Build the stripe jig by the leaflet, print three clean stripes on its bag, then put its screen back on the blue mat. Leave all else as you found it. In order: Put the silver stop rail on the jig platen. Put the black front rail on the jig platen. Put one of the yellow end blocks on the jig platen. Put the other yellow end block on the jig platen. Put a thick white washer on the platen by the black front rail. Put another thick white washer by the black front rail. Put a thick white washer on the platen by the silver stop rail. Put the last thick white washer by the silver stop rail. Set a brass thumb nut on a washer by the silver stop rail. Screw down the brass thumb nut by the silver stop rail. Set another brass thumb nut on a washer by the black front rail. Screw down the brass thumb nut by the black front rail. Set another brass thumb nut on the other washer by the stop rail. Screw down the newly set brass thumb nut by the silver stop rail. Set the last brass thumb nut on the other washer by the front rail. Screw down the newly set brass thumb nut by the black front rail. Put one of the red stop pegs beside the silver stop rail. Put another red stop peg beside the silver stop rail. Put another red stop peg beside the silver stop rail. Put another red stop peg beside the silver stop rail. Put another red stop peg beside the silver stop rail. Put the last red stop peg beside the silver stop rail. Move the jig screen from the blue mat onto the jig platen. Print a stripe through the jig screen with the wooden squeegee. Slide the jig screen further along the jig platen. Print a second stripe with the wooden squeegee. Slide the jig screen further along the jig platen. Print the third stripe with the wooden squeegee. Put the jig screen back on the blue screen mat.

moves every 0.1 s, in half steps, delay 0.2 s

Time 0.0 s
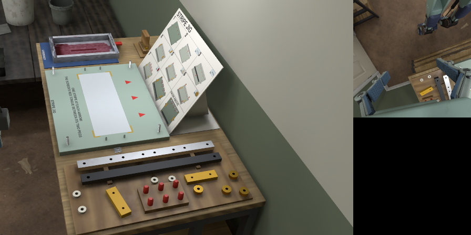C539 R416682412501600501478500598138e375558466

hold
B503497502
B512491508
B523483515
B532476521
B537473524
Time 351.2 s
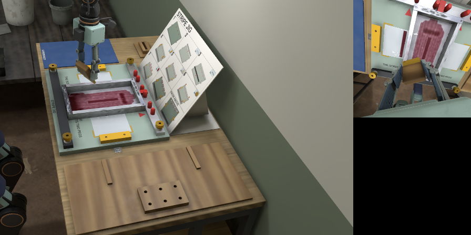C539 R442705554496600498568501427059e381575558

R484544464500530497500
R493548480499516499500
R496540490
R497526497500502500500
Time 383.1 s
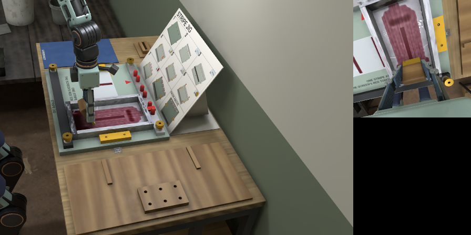C539 R451719518502600502531502405059e404584550

R536506513
R536506513
R537506515
R537506515
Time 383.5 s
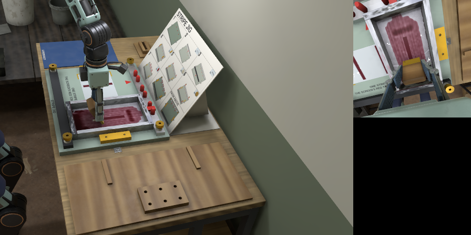C539 R459719521502600502531502405059e406587552

R536506513
R535506512
R535506512
R538506512
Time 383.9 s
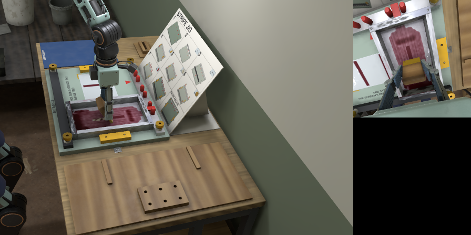C539 R466719524502600502532502405059e409590554

R539508513
R536508513
R536506513
R536506513
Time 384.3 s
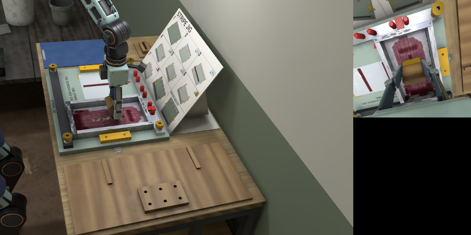C539 R473719526501600502531502405059e412594555

R532508512
R525508510
R517508507
R510508505
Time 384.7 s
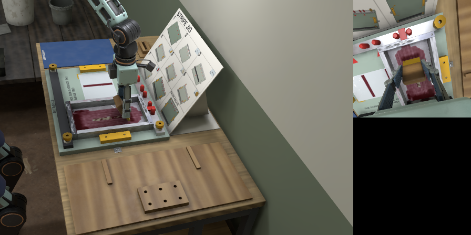C539 R480719528502600502532502405059e414598556

hold
hold
R504492502
R505478503
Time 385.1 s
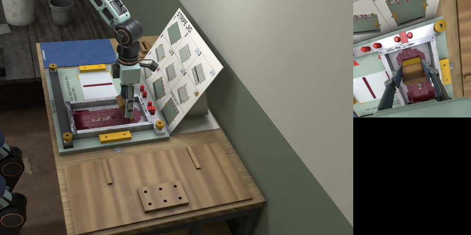C539 R481719529502600502531502405059e415599556

R501454504499496501500
R499438511499492501500
R501444531498478504500
R503460551497462505500
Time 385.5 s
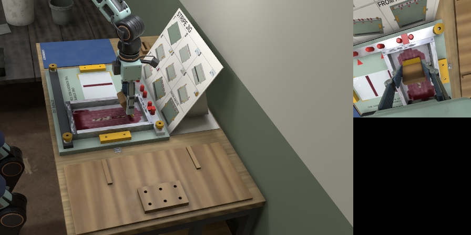C539 R482714530502600503533502406059e413596555

R504482577494442508500
R505496598492426509500
R505502614490414509500
R503500618488412508500
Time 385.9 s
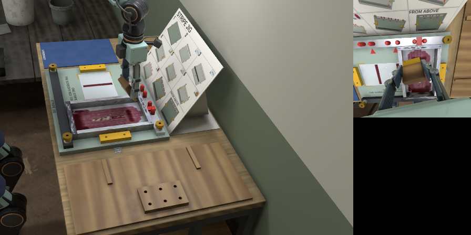C539 R482705540498600500558501418059e409593558

R503500621487408506500
R506502621486408505500
R508502619486410502500
R506500618487410498500
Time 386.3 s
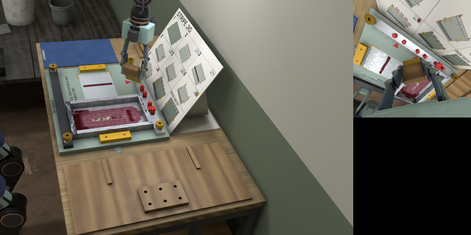C539 R483705566495599488596501473059e407599567

R506500621488408495500
R506500624488408492500
R507502625489408491500
R506500624491408490500
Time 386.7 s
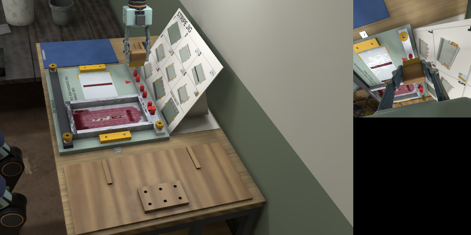C539 R484705592509597477591501540059e402606577

R505500622492410488500
R505500622496410487500
R505502619499412487500
R505500611501416486500
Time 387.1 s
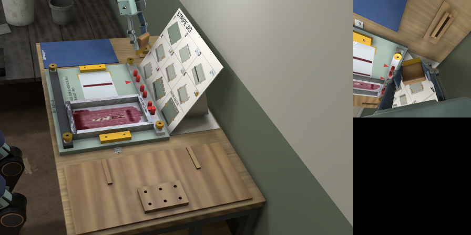C539 R485705619531594483544501590059e396609584

R504506591501432489500
R503514570503448492500
R502530544504466496500
R502542520503482497500
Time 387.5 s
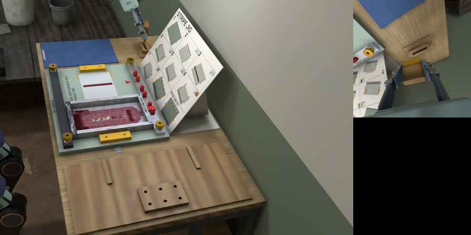C539 R486706642543590505485502599059e395610585

R501540507501492499500
R501528501
R500510500
R499504499
